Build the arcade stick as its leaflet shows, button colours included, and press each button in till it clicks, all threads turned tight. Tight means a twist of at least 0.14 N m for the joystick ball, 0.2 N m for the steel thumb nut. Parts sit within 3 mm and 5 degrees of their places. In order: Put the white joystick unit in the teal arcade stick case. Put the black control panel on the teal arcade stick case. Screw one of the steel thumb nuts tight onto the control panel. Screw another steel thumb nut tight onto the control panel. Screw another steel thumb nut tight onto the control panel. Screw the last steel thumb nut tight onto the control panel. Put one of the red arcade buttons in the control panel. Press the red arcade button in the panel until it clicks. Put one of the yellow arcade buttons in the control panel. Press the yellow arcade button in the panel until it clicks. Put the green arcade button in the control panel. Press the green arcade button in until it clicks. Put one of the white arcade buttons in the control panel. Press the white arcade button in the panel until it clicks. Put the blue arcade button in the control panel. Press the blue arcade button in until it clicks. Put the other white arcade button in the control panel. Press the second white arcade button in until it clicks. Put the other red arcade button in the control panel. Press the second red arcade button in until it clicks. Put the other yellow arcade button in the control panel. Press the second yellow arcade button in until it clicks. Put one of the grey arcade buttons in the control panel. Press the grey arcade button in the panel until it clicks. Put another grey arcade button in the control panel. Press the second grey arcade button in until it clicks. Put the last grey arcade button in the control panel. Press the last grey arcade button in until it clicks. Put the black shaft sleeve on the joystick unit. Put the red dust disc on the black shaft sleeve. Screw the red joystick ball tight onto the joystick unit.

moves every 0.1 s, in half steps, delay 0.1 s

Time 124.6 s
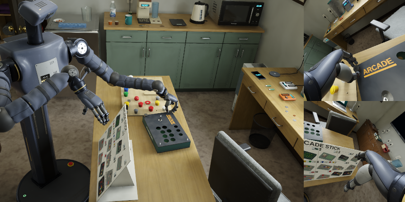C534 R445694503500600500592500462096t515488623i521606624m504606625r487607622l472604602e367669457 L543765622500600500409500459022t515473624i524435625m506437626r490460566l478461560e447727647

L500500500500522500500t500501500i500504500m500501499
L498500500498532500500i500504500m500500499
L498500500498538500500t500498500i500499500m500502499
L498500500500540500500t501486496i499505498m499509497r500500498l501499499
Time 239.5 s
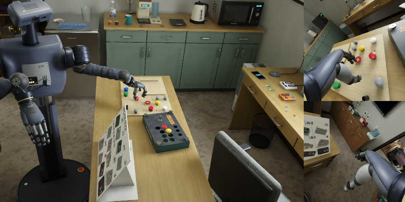C534 R395694469500600500564500423096t515488623i521606624m504606625r487607622l472604602e305669464 L489759650506600502425506434048t515485625i524422625m507422625r490460566l479461559e392714658

L435500586498478506500e443452511
L435504586498476506500e454420531
L434508588498476506500e459432522
L439518582498478504500e460468498
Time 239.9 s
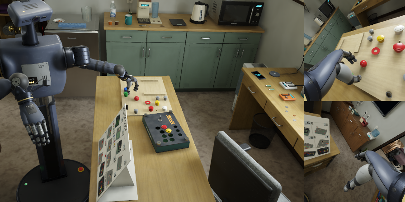C534 R395694469500600500564500423096t515488623i521606624m504606625r487607622l472604602e305669464 L475760668502600501437502423048t515485625i524422625m507422625r490460566l479461559e380704660

L448528571498480504500
L463536548500488502500
L480536525e492502494
L493524510
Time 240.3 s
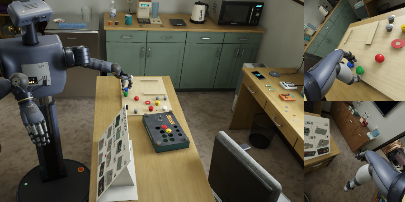C534 R395694469500600500564500423096t515488623i521606624m504606625r487607622l472604602e305669464 L466766681500600499446500416047t515485625i524422625m507422625r490460566l479461559e373700659

hold
L500502498
hold
Lt500495499i500504500m500504500
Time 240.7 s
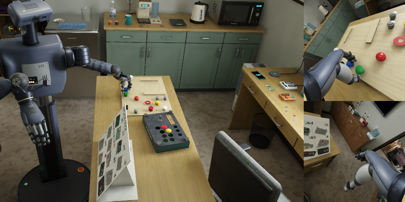C534 R395694469500600500564500423096t515488623i521606624m504606625r487607622l472604602e305669464 L465768682500600500446500416047t515485625i524422625m507422625r490460566l479461559e373700659

L500510500i500505500m500505500e504500502
L500522500t500495500m500505500e506502502
L500522500t500496500i500505500m500505500e504502502
L500518500t500497500i500504500m500505500e506500504
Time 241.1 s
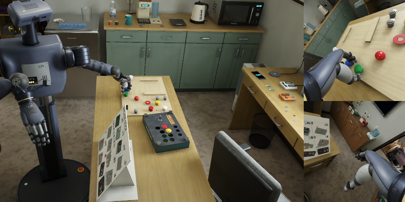C534 R395694469500600500564500423096t515488623i521606624m504606625r487607622l472604602e305669464 L465771682500600500446500416038t515480624i524427625m507427625r490460566l479461559e373700659

L500512500t500496500i500504500m500505500
Lt500496500i500504500m500505500
Lt500501500i500504500m500505500
Lt500498500i500501500m500502500
Lt501490498i499503499m499504498r500500499l500500499
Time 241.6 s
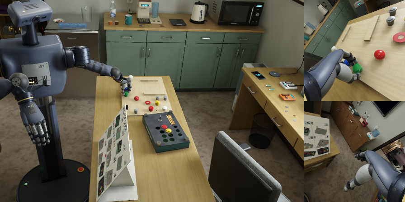C534 R395694469500600500564500423096t515488623i521606624m504606625r487607622l472604602e305669464 L465773682500600500446500416030t515477625i524431625m507433626r490460566l479461559e374700660

Lt501482496i499505498m499505497r500500497l501500497
Lt501481495i499507498m499507497
Li499508498m500509497r500500497e495524482
Li499509498r500500497l501500497e490548465
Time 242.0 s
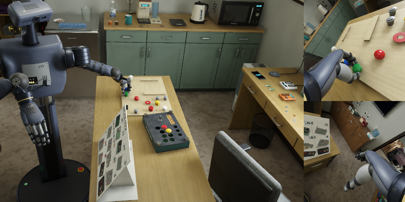C534 R395694469500600500564500423096t515488623i521606624m504606625r487607622l472604602e305669464 L465773682500600500446500416028t515475624i523432625m506433625r491460563l479461557e374700660

Le491558455
Lr500500497e495558454
Lr499500497l500500498e499554454
L500502500
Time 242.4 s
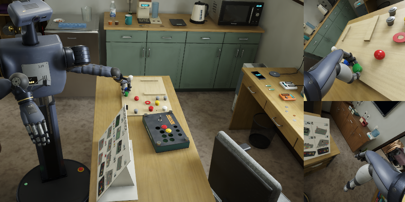C534 R395694469500600500564500423096t515488623i521606624m504606625r487607622l472604602e305669464 L465773682500600500446500416028t515475624i524432625m506433625r491460560l480461554e372711651

hold
Lr500499498l500499499
hold
hold
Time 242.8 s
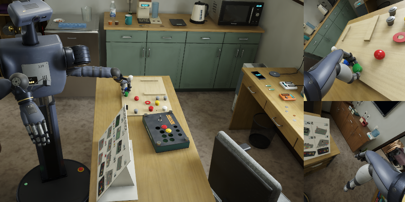C534 R395694469500600500564500423096t515488623i521606624m504606625r487607622l472604602e305669464 L465773682500600500446500416028t515475624i524432625m506433625r490460558l479460552e372715648

L504476494r500499499l500499499e499480518
L511452485500502500500e501450542
L526440464500508500500e514430561
L540446440500516500500r499498499l500499499e530426566
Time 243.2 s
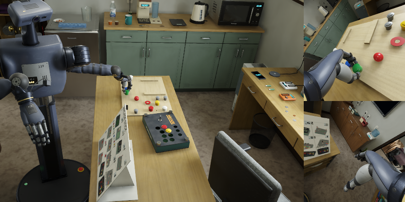C534 R395694469500600500564500423096t515488623i521606624m504606625r487607622l472604602e305669464 L467766679500600500445500417028t515475624i524432625m506433625r490459556l478459551e372710652

L551460421500522500500e543452551
L558474411498526502500e547504521
L560484409498528502500e549556489
L560490409500526500500e550580469
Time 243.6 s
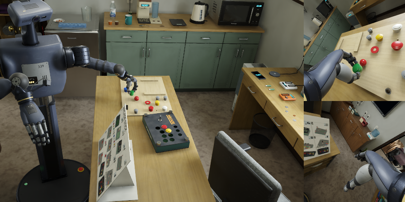C534 R395694469500600500564500423096t515488623i521606624m504606625r487607622l472604602e305669464 L478759662500600500432500427028t515475624i524432625m506433625r490457556l478458550e380702662

L560490409500524498500e559564478
L560490407500526500500e570538494
L562490410500526500500e578524501
L562490410498524500500e582518499
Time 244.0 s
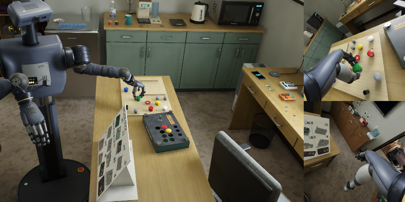C534 R395694469500600500564500423096t515488623i521606624m504606625r487607622l472604602e305669464 L490756643500600500419500441028t515475624i524432625m506433625r490457556l478458550e393715658

L560492409498524500500e584516497
L560492409500526500500e587514491
L560490409500526500500e589512487
L560490409500526500500e591508482
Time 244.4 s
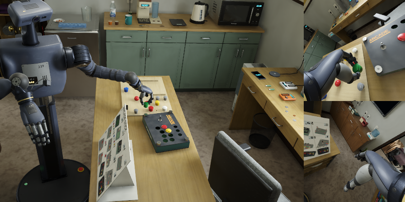C534 R395694469500600500564500423096t515488623i521606624m504606625r487607622l472604602e305669464 L503755624500600500410500457028t515475624i524432625m506433625r490457556l478458550e411718657

L560490407500524500500e592506478
L560490409500524500500e590502473
L560490409498526500500t500484496e588498469
L560490409498526498500e586494465
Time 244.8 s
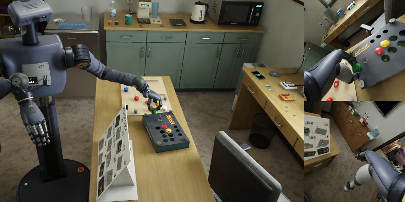C534 R395694469500600500564500423096t515488623i521606624m504606625r487607622l472604602e305669464 L516753604499600500403500474028t515475624i524432625m506433625r490457556l478458550e431720652

L560490409500524498500e585490461
L560492409500524500500e583486457
L560494407498528500500e579482455
L558500409498528500500e573480454
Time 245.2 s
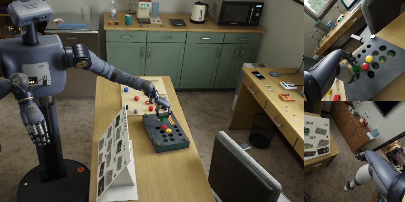C534 R395694469500600500564500423096t515488623i521606624m504606625r487607622l472604602e305669464 L529751584499600501400499493028t515475624i524432625m506433625r490457556l478458550e449717644

L553514417498524498500
L546528429498520498500
L531538454498512500500
L515538477
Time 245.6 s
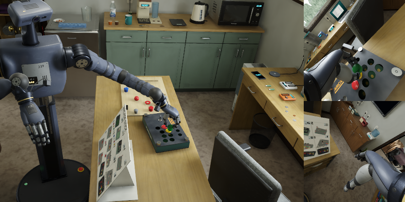C534 R395694469500600500564500423096t515488623i521606624m504606625r487607622l472604602e305669464 L540755568500600500400500509028t515475624i524432625m506433625r490457556l478458550e463714633

L502526492
hold
hold
hold
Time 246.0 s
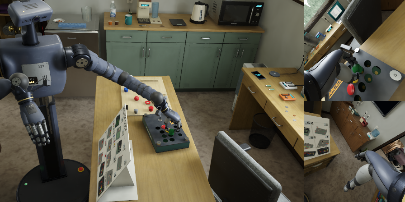C534 R395694469500600500564500423096t515488623i521606624m504606625r487607622l472604602e305669464 L541759566500600500401500510028t515475624i524432625m506433625r490457556l478458550e464715630

L498506500
L496512502
L496514502
L498514502
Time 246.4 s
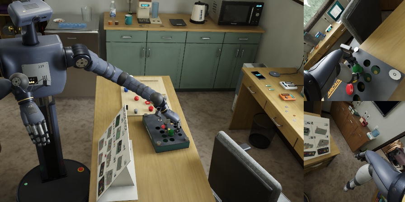C534 R395694469500600500564500423096t515488623i521606624m504606625r487607622l472604602e305669464 L540761566500600499401500510028t515475624i524432625m506433625r490457556l478458550e463716630

L500520500
L500526500
L500518500
L500506500
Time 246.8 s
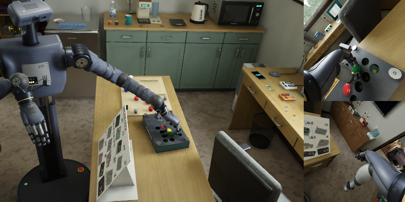C534 R395694469500600500564500423096t515488623i521606624m504606625r487607622l472604602e305669464 L540765566500600500400500510028t515475624i524432625m506433625r490457556l478458550e462717630

hold
hold
L500498500t500492498i499504499m500504498
Lt500501500i500501500m500501500
L500496500t500501500i500498500m500498500
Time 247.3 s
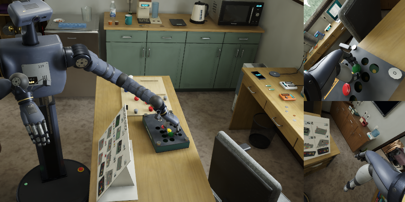C534 R395694469500600500564500423096t515488623i521606624m504606625r487607622l472604602e305669464 L540765566500600499400500510028t515476624i523432625m506433625r490457556l478458550e462718630

L500494500502500498500t500502500i500497500m500497500
L498484500500500494500t500502500i500497500m500497500
L500474500499500488500
L510474499499500484500t500501500m500497500r500501502l500501501
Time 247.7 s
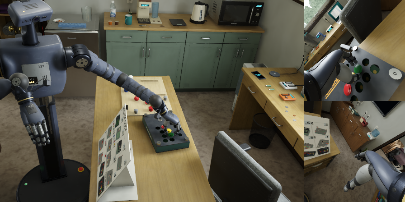C534 R395694469500600500564500423096t515488623i521606624m504606625r487607622l472604602e305669464 L540763566503600500401503510034t515479624i524429625m506430625r490457556l478458550e462717630

L522484497499500482500r501503503l501502505
L528496496499500482500i500499500r500502506l500501504e500502498
L526506498499500482500r500501504l501502504
L518512499499500488500r500500503l501501504
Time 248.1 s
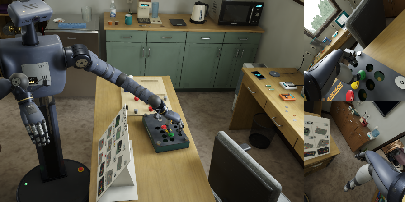C534 R395694469500600500564500423096t515488623i521606624m504606625r487607622l472604602e305669464 L546760566516599499402516510036t515479624i524428625m506428625r490460560l478460554e461718631

L506518500r500500502l501501504
L500518500r500500502
L498522500r500500502
Lt501501501r500500502l500500501
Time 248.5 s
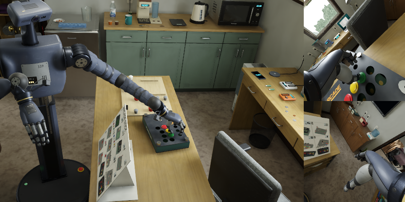C534 R394694469500600500564499423096t515488623i521606624m504606625r487607622l472604602e305669464 L547762565520598498402520510035t514478624i524428625m506428625r490460563l479461558e460719630

L502520502r500500502
Lr500500502
Lt503502501
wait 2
L499506518t503509501i500494500m500494500
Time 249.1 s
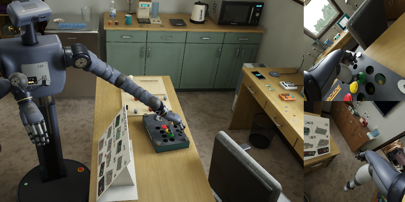C534 R394694469501600500564499423096t515488623i521606624m504606625r487607622l472604602e305669464 L547762565519598498402519510035t514478624i524428625m506428625r490460566l479461559e460719630

L496494538500498500500t504510501
L492486564500488502500t501512501
L485484585498480506500t499507500
L482488597498476508500t498500499e467492542
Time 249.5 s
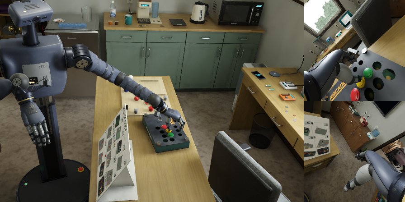C534 R395694469500600500564500423096t515488623i521606624m504606625r487607622l472604602e305669464 L546760575518598499402518505050t517487625i524422625m506422625r490460566l479461559e458718634

L482494601500476508500t498497499e465492542
L486498601500476508500t498496500e464494538
L486502601500478508500e462496534
L484500601500478508500e462494532
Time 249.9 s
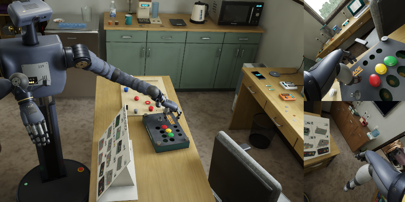C534 R395694469500600500564500423096t515488623i521606624m504606625r487607622l472604602e305669464 L542759596512599500402512487048t515485624i524422625m506422625r490460566l479461559e450717643

L482500601500478508500e464494530
L482500601500478506500e466492528
L484500601500478506500
L486504601500476508500
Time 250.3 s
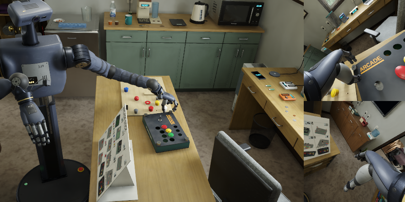C534 R395694469500600500564500423096t515488623i521606624m504606625r487607622l472604602e305669464 L538759618507600500404507471048t515484625i524422625m506422625r490460566l479461559e442716650

L486510599499474510500
L486520591500478508500
L487528577500484506500e481496513
L491534552
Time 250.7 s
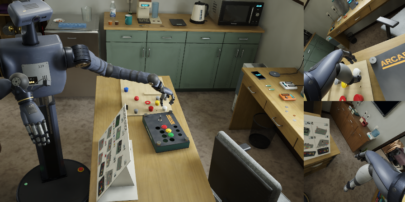C534 R395694469500600500564500423096t515488623i521606624m504606625r487607622l472604602e305669464 L535762638501600500410500456048t515484625i524422625m506422625r490460566l479461559e436715653

L494534528
L497522510
hold
L500500498
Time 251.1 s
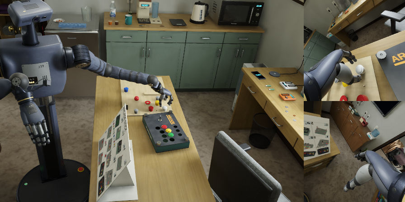C534 R395694469500600500564500423096t515488623i521606624m504606625r487607622l472604602e305669464 L534768644500600500411500454048t515484625i524422625m506422625r490460566l479461559e434716654

hold
L500502500500498500500t500496500i500504500m500504500
L500512498t500495500i500505500m500505500
L500520498m500505500
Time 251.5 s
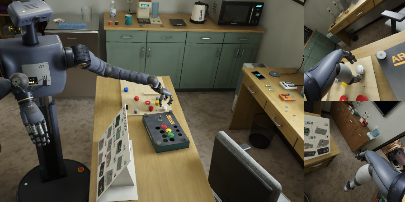C534 R395694469500600500564500423096t515488623i521606624m504606625r487607622l472604602e305669464 L534768644500600500412500453044t515483625i524424625m506424625r490460566l479461559e434716654

L500522498t500495500i500504500m500505500
L500518500t500495499i500504500m500505500
L500510500t500495499i500504500m500505500
L500504500t500495500i500504500m500505500
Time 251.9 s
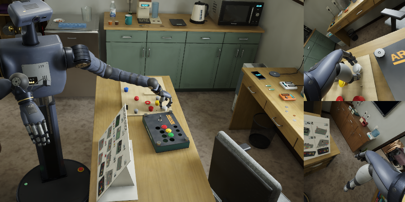C534 R395694469500600500564500423096t515488623i521606624m504606625r487607622l472604602e305669464 L534773644500600500412500453032t515477624i524429625m506430625r490460566l479461559e434717653

L500502500t500501500i500504500m500505500
Lt500497500i500501500m500502500
Lt501490497i499503499m500504498r500500498l500499498
Lt502482495i499505498m500506497r500500497l501500497
L500498500i499506498l501499497
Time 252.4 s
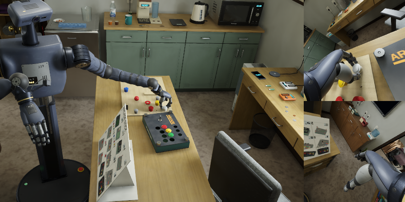C534 R395694469500600500564500423096t515488623i521606624m504606625r487607622l472604602e305669464 L535773643500600500412500453030t515476624i524431625m506433626r490460565l478461559e434718652

L500476498t501483496i499508498m500508497r500500497l501499498
L501452490t501485496i499509498m500509497r500500497l501499498
L504432470500504498500l500500498
L505428448500508500500r500500497l500500498e520480507
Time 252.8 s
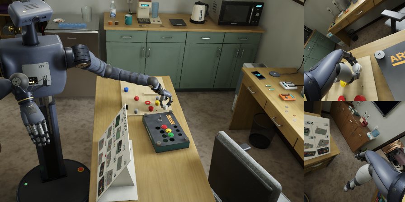C534 R395694469500600500564500423096t515488623i521606624m504606625r487607622l472604602e305669464 L535768643500600500412500453028t516474624i524431625m506432625r490460562l479460556e435716653

L507442424500516500500e528480502
L510462406500524500500r500499497l500499498e532488494
L510482398500526502500e535496486
L510492396500524502500e539500480
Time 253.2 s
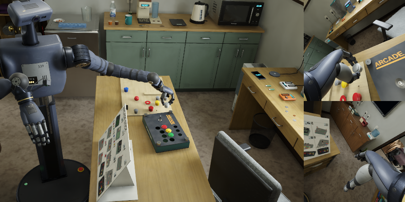C534 R395694469500600500564500423096t515488623i521606624m504606625r487607622l472604602e305669464 L536756628501600500407501463028t516474624i524431625m506432625r490460559l479460553e439713654

L508498394500522500500t500484496r500499498l500499498e542500476
L508498394498522500500e542500472
L510498394498524500500e546496469
L510500396500524500500r499498499e548494467
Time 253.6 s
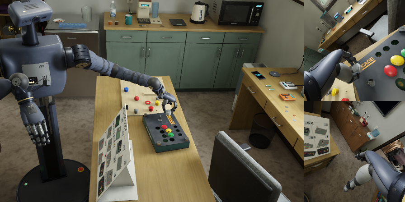C534 R395694469500600500564500423096t515488623i521606624m504606625r487607622l472604602e305669464 L538755605500600500402500480028t515474624i524431625m506432625r490458556l478458551e448713649

L510500396500522500500e548494463
L508500394498522500500e549494459
L508500394498524500500e549492457
L508502396500524500500e549490455
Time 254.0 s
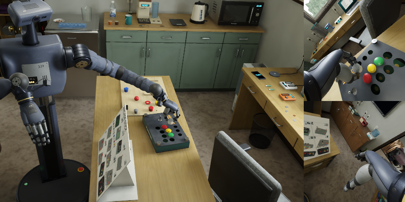C534 R395694469500600500564500423096t515488623i521606624m504606625r487607622l472604602e305669464 L540755583500600500400500497028t515474624i524431625m506432625r490457556l478458551e459712640

L510504400500524500500
L509510412498522500500
L506516434498514500500
L503520458
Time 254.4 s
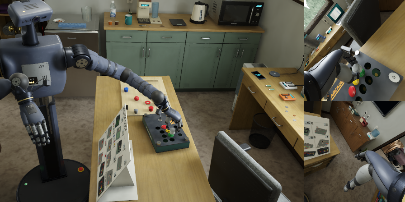C534 R395694469500600500564500423096t515488623i521606624m504606625r487607622l472604602e305669464 L542756562500600501401500514028t515474624i524431625m506432625r490457556l478458551e469710630

L499514480
hold
hold
hold
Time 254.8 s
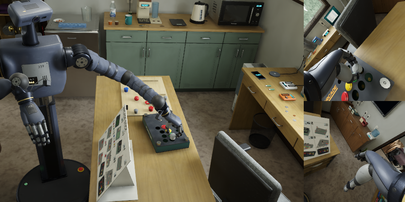C534 R395694469500600500564500423096t515488623i521606624m504606625r487607622l472604602e305669464 L542759556500600500401500516028t515474624i524431625m506432625r490457556l478458551e470711626

hold
L498506502
L498512502
L498514502t502484496
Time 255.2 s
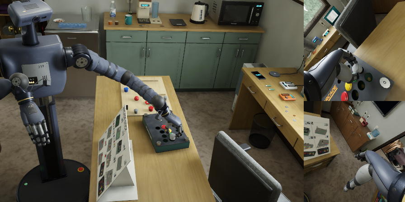C534 R395694469500600500564500423096t515488623i521606624m504606625r487607622l472604602e305669464 L542760557500600500401500516028t515474624i524431625m506432625r490457556l478458551e470711626

L498514500
L498522500
L500526500
L500518500
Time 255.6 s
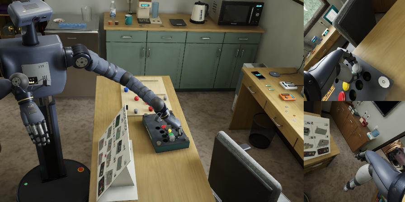C534 R395694469500600500564500423096t515488623i521606624m504606625r487607622l472604602e305669464 L542764557500600500401500516028t515474624i524431625m506432625r490457556l478458551e469713626

hold
hold
Lt501488497i499506499m500506498
L500498500t500496499i500502499m500502499
L500496500t500501500i500499500m500499500
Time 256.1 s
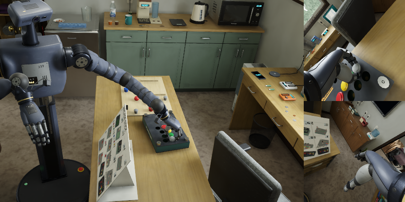C534 R395694469500600500564500423096t515488623i521606624m504606625r487607622l472604602e305669464 L542765557500600500401500516028t515475624i524431625m506432625r490457556l478458551e468714625

L500494500t500502500i500498500m500498500
L498482500498500494500t500502500i500497500m500498500
L500472500497500488500i500498500
L510474499497500484500i500499500m500499500
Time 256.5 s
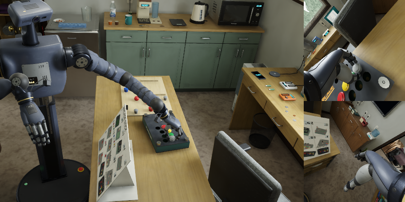C534 R395694469500600500564500423096t515488623i521606624m504606625r487607622l472604602e305669464 L542763556503600499401503516033t515477624i524429625m506430625r490457556l478458551e468713626

L522484497497500482500t500501500i500501500m500498500r500502504l500501503
L528496494497500482500i500500501
L528506494497500484500r500502507l501502506
L518514495499500490500r500500504l500501504
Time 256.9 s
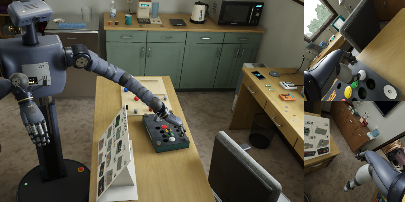C534 R395694469500600500564500423096t515488623i521606624m504606625r487607622l472604602e305669464 L547760556516599497403516516035t515478624i524428625m507428625r490459559l478459553e467714627

L506518500r500500504l500500503
L500516500500500498500l500500502
L498520502t500501501r500500502e498502500
L500520502r500500502
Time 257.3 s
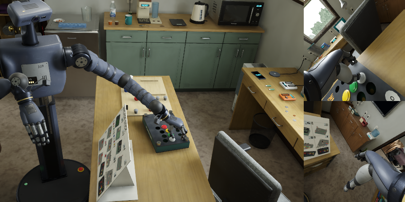C534 R394694469500600500564499423096t515488623i521606624m504606625r487607622l472604602e305669464 L549762555519598496403520516034t515477624i524428626m507428625r490459564l478460557e466716625

L502520502l501500501
Lt501503501r500501501
Lt501504501
Ll500501501
Lt501505501
L502516504t501509501i500496500m500496500
L500494506t502512501i500494500m500494500
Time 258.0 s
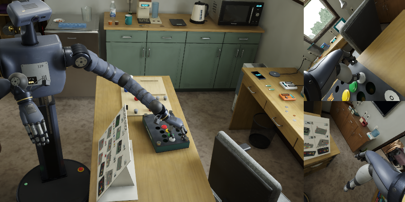C534 R394694469501600500564499423096t515488623i521606624m504606625r487607622l472604602e305669464 L548762555519598496403519516034t514477624i524428626m507428625r490460566l478461559e467715625

L495468512t501513501r500500501
L482440531500496500500t500510500
L467430552500490500500t499500500
L451448573498480502500t499496500
